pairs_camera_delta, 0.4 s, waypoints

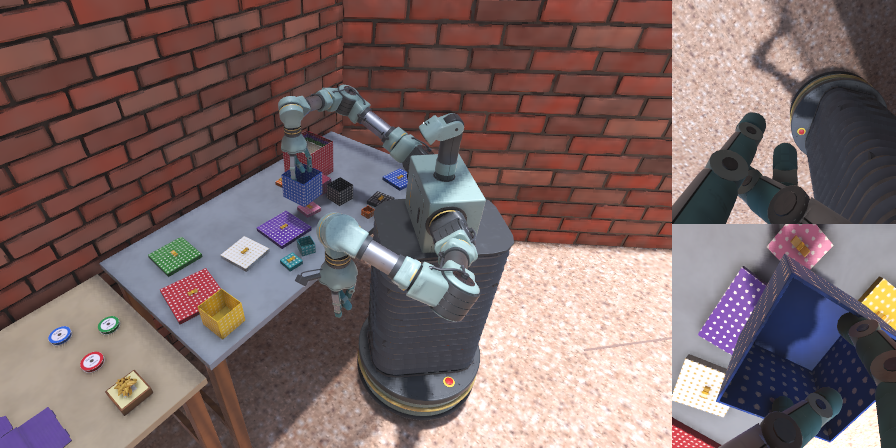R -147 -199 1607, 2 77 63, 81 36 -47, 71, tips 0 34 130, 44 25 155, -41 23 156. L 6 198 1088, 1 77 64, -75 -42 51, 32, tips 0 -34 130, 16 -14 157, -15 -7 155. Base. Camera 1936, -1 -77 -64

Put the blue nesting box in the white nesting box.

R: position x=+0 y=-112 z=+80 rotation rx=-0.2 ry=+1.6 rz=+0.4 grip=+23 thumb thumb_x=+0 thumb_y=+0 thumb_z=+0 index index_x=+19 index_y=+3 index_z=-3 middle middle_x=-17 middle_y=+1 middle_z=-2 | L: position x=+0 y=+0 z=+0 rotation rx=-0.1 ry=+0.0 rz=+0.0 grip=+1 thumb thumb_x=+0 thumb_y=+0 thumb_z=+0 index index_x=+0 index_y=+0 index_z=+0 middle middle_x=+0 middle_y=+0 middle_z=+0 | base forward=+0 left=+0 turn_left=+0.0
